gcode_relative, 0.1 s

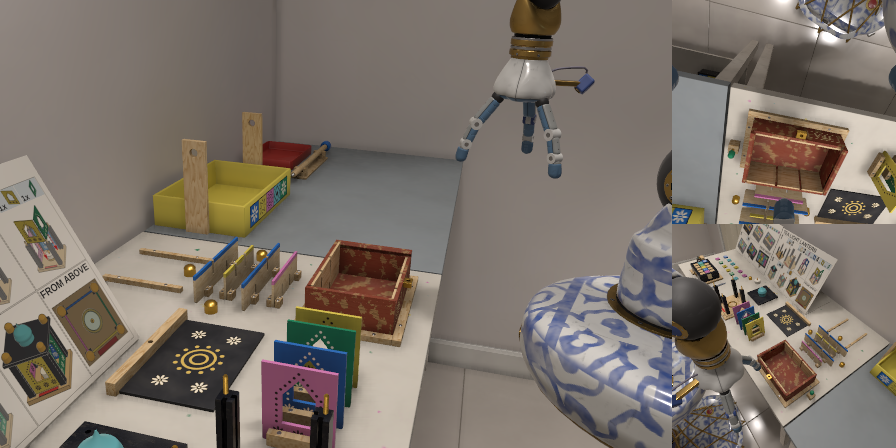R 321 -141 1045, 0 0 -100, 0 100 0, 142, tips 0 -82 147, 71 41 147, -71 41 147. Base. Camera 102 792 1273, 46 -81 -36, -86 -51 4

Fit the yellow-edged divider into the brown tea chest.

M100 (base) 11.6 25.8 0.0
